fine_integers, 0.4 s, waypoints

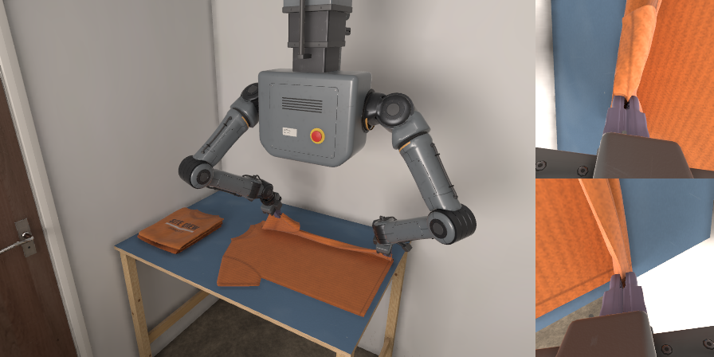R 275 -219 64, 56 0 -83, 83 0 56, 4. L 225 278 128, 57 0 -82, -82 0 -57, 4. Base. Camera -1041 -501 892, 78 51 -37, 54 -84 -1
27502,-21871,6415,18765,18847,5785,423,22538,27771,12753,-18759,18809,-5856,360,0,0,0

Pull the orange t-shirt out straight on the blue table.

25700,-21849,5415,17866,17926,6939,0,17549,28109,9753,-17928,17903,-6930,34,-39,2,0
